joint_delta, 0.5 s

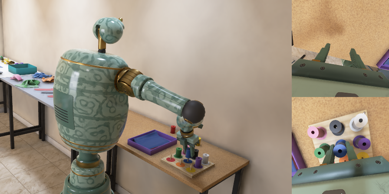R joints 45 81 -74 124 62 -63 74, 375 -372 50, 33 0 -94, 0 -100 0, 32. L joints 50 67 -49 120 114 -117 -89, 395 332 156, 1 -1 -100, 10 -100 1, 60. Torso joints 348. Base. Camera -836 -1204 754, 69 67 -28, 71 -70 8

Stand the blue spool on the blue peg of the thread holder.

R478478490470460527503495
